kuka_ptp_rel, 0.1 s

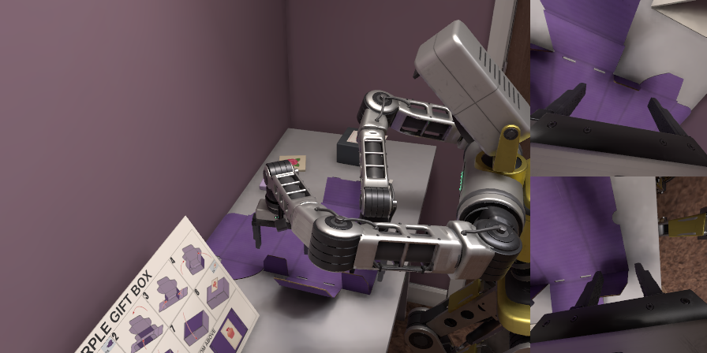R joints 106 -11 -102 98 -80 75 17, 292 123 53, 7 -1 -100, -100 3 -7, 56. L joints 104 29 -105 86 -78 83 -29, 499 128 91, 2 0 -100, 99 12 2, 110. Torso joints 311. Base. Camera 132 1065 960, 33 -77 -55, -94 -34 -7

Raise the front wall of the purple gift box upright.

R: PTP_REL {A1 -0.09, A2 -0.20, A3 -0.04, A4 -0.25, A5 -0.04, A6 -0.01, A7 -0.04}
R: GRIP(56.6)
L: GRIP(110.0)
